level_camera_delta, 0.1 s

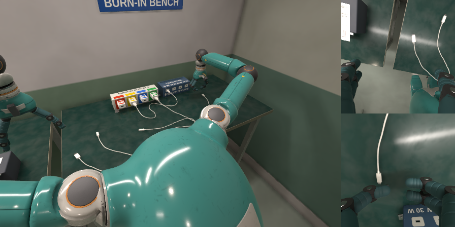R 199 535 953, 5 100 4, -92 6 -38, 23, tips 0 -21 130, 12 19 131, -12 19 131. L -429 376 363, 0 100 0, 79 0 61, 126, tips 0 75 145, 12 -74 147, -12 -74 147. Base. Camera 600, 1 62 79, 100 -2 0

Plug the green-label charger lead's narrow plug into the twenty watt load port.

R534505516500503500499t500500500i500500500m500501500 L500500500 B500500500
